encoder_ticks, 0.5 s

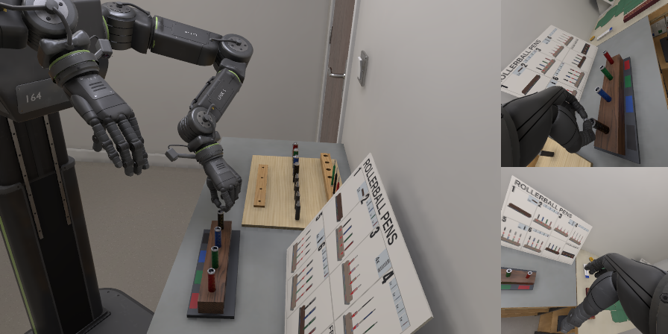R joints 124 46 -114 119 75 -69 76, 510 -148 349, 0 0 -100, 100 0 0, 81, tips 13 -10 103, 18 89 104, 3 90 105, -11 90 102, -24 88 86. L joints 70 50 -103 119 20 -59 77, 477 132 92, 8 1 -100, -96 27 -8, 1, tips 15 -29 90, 16 -46 92, 5 -38 54, -9 -36 48, -18 -34 44. Torso joints 803. Base. Camera 977 -480 616, -51 73 -46, 81 58 2
3457,2576,755,3403,2897,1265,2915,81,13,-10,103,18,89,104,3,90,105,-11,90,102,-24,88,86,2842,2614,878,3406,2280,1382,2929,1,15,-29,90,16,-46,92,5,-38,54,-9,-36,48,-18,-34,44,803,0,0,2048

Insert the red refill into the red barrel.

3459,2575,757,3402,2901,1264,2913,81,13,-10,103,18,89,104,3,90,105,-11,90,102,-24,88,86,2925,2693,870,3383,2401,1472,2822,9,14,-25,91,15,-54,92,5,-37,60,-9,-34,52,-18,-34,48,801,0,0,2048
